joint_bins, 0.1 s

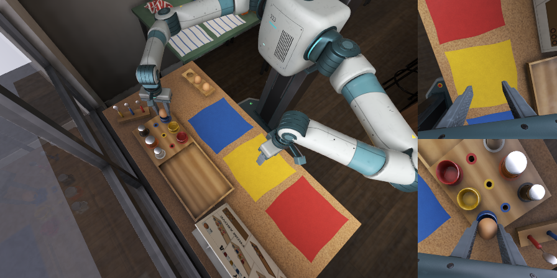R joints 81 20 -81 78 81 -94 4, 692 -87 84, 0 0 -100, 80 -60 0, 43. L joints 92 74 -84 130 -84 95 -33, 436 379 166, 0 -1 -100, 100 1 0, 66. Torso joints 666. Base. Camera 767 482 892, -22 -37 -91, -86 52 -1

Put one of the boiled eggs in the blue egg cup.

128 128 128 128 128 128 128 80 128 128 128 128 128 128 128 132 128 128 128 128
